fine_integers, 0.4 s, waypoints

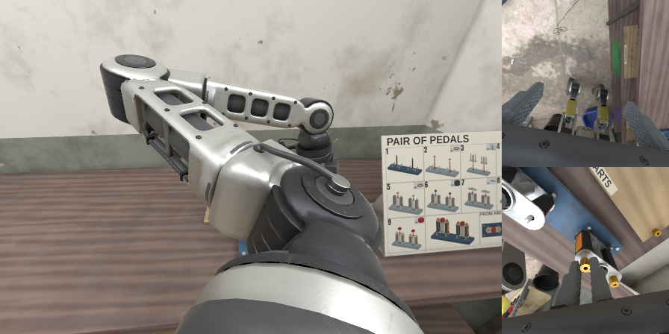R 10 -465 139, -21 4 -98, -21 -98 0, 14. L 452 109 357, 0 0 -100, 0 -100 0, 110. Base. Head -74 32. Camera 64 -86 458, 23 -82 -52, -96 -27 0
1048,-46487,13948,-30860,3300,3401,1367,45189,10864,35713,31407,16,12,11000,0,0,0,-12990,5499

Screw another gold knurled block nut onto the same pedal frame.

1014,-46399,13423,-30856,3310,3393,769,45189,10866,35709,31409,18,11,11000,0,1,3,-12972,5499
